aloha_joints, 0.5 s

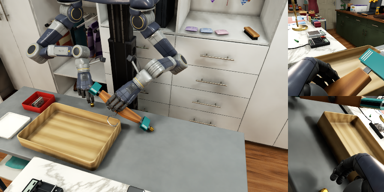R joints 27 53 -96 112 23 -77 55, 393 28 57, 0 0 -100, 87 50 0, 28, tips 15 26 124, 23 69 125, 6 70 125, -9 40 66, -21 39 59. L joints 80 44 -75 103 79 -62 8, 484 200 143, 2 -63 -77, -98 15 -14, 40, tips 16 -19 124, 22 -73 125, 5 -74 125, -12 -73 122, -28 -69 109. Torso joints 625. Base. Camera 1142 561 743, -75 -24 -61, -31 95 0
[1.394, 0.763, -1.312, 1.798, 1.385, -1.081, 0.140, 0.42, 0.016, -0.019, 0.124, 0.022, -0.073, 0.125, 0.005, -0.074, 0.125, -0.012, -0.073, 0.122, -0.028, -0.069, 0.109, 0.473, 0.924, -1.668, 1.959, 0.407, -1.346, 0.966, 0.29, 0.015, 0.026, 0.124, 0.023, 0.069, 0.125, 0.006, 0.070, 0.125, -0.009, 0.040, 0.066, -0.021, 0.039, 0.059, 0.625, 0.000, 0.000, 0.000]

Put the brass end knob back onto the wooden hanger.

[1.394, 0.765, -1.311, 1.798, 1.387, -1.082, 0.142, 0.26, 0.018, -0.058, 0.111, 0.020, -0.053, 0.120, 0.005, -0.061, 0.121, -0.012, -0.067, 0.121, -0.028, -0.069, 0.109, 0.481, 0.906, -1.692, 1.943, 0.381, -1.322, 0.971, 0.33, 0.015, 0.024, 0.125, 0.024, 0.070, 0.126, 0.006, 0.071, 0.125, -0.010, 0.040, 0.067, -0.022, 0.039, 0.060, 0.625, 0.000, 0.000, 0.000]
